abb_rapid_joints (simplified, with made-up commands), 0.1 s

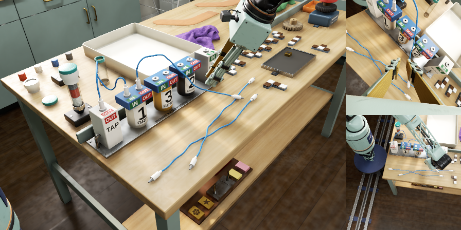R joints 29 50 79 18 74 13, 781 -296 133, -17 43 -89, 78 61 15, 23. Torso joints 102. Camera 98 -810 641, 55 57 -61, 69 -72 -5
MoveAbsJ [28.6,50.0,78.8,18.0,73.9,12.8], v10, fine, tool0;
g_MoveTo 23.1;
Set_torso [101.5];

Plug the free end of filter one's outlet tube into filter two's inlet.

MoveAbsJ [24.6,47.8,81.6,10.2,61.0,13.9], v400, fine, tool0;
